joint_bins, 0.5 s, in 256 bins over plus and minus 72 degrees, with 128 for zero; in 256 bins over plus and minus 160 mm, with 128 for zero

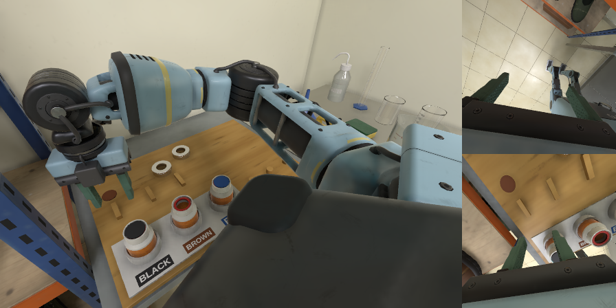R joints 114 37 -82 102 -86 99 -79, 490 -168 116, -1 0 -100, -59 -80 1, 50. L joints 44 126 13 130 -41 93 -142, 261 344 294, 0 0 -100, 0 -100 0, 110. Torso joints 442. Base. Head -56 40. Camera 141 -71 454, 43 -64 -64, -83 -55 0

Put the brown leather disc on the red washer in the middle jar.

122 114 124 82 118 121 95 115 128 128 128 128 128 128 128 255 128 128 128 128 128 128
